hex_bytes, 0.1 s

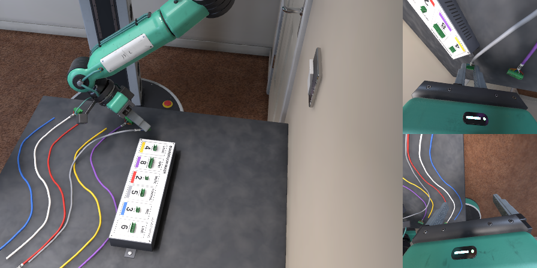R -546 752 651, 0 100 0, -100 0 -4, 110. L -146 875 784, 66 73 -15, -42 52 74, 19. Camera 938, 1 76 65, 100 -1 0

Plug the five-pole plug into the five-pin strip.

8008008008008008000008107BA7E580282F718FFB
